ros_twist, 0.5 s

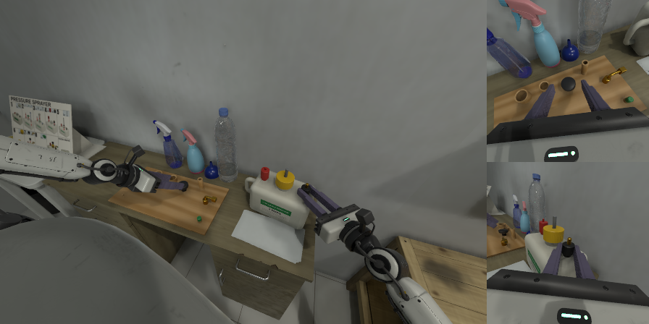R 571 107 147, 53 83 -17, 84 -54 0, 29. L 376 552 86, 68 0 -73, 1 -100 1, 68. Base. Head 36 40. Camera 139 49 594, 62 44 -64, 58 -81 0

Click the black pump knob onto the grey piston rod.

right_twist: {linear: {x: 0.000, y: 0.000, z: 0.000}, angular: {x: 0.00, y: 0.00, z: 0.00}}
right_gripper: {position: 0.000}
left_twist: {linear: {x: 0.018, y: 0.000, z: -0.022}, angular: {x: -0.01, y: 0.00, z: 0.01}}
left_gripper: {position: 0.062}
cmd_vel: {linear: {x: 0.000, y: 0.000}, angular: {z: 0.000}}
head: {pan: 0.00, tilt: 0.00}
